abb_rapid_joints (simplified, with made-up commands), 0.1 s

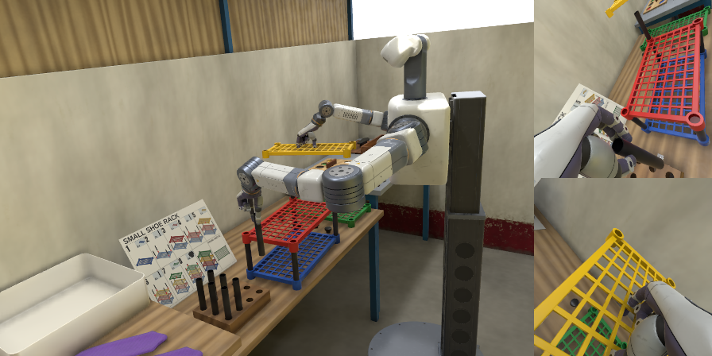R joints 31 71 -18 102 66 -72 17, 550 -450 352, 0 1 -100, 100 2 0, 33, tips 16 11 124, 15 74 124, 6 45 63, -10 43 56, -22 42 51. L joints 72 68 -74 98 103 -58 -35, 542 297 311, 0 0 -100, -53 85 0, 15, tips 15 -30 124, 23 -61 125, 6 -59 125, -10 -40 61, -21 -39 55. Torso joints 709. Base. Camera 50 1474 848, 33 -89 -30, -94 -32 -10
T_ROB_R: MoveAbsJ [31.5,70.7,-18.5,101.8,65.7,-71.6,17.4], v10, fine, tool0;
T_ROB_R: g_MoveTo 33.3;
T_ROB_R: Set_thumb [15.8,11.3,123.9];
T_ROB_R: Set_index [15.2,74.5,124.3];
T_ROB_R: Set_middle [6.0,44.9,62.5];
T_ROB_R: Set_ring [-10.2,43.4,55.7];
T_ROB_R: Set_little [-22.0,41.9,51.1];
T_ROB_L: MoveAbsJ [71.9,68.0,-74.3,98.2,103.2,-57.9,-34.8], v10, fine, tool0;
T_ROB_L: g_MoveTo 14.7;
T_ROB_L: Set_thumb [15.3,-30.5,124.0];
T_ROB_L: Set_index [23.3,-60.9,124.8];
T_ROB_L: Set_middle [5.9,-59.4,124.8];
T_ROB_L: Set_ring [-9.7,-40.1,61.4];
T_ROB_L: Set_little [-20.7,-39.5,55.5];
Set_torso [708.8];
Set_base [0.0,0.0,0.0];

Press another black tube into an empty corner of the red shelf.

T_ROB_R: MoveAbsJ [31.6,70.7,-18.4,101.9,65.8,-71.8,17.4], v10, fine, tool0;
T_ROB_R: g_MoveTo 18.4;
T_ROB_R: Set_thumb [16.2,28.3,122.0];
T_ROB_R: Set_index [16.7,59.6,121.7];
T_ROB_R: Set_middle [6.1,44.9,62.4];
T_ROB_R: Set_ring [-10.3,43.7,55.4];
T_ROB_R: Set_little [-21.4,41.3,51.3];
T_ROB_L: MoveAbsJ [77.6,67.3,-74.7,105.9,99.8,-59.9,-21.9], v400, fine, tool0;
T_ROB_L: g_MoveTo 0.1;
T_ROB_L: Set_thumb [16.3,-45.5,120.0];
T_ROB_L: Set_index [22.3,-52.9,122.8];
T_ROB_L: Set_middle [5.9,-52.6,122.0];
T_ROB_L: Set_ring [-9.7,-40.1,58.4];
T_ROB_L: Set_little [-20.7,-39.5,53.5];
Set_torso [707.9];
Set_base [0.0,0.1,0.0];
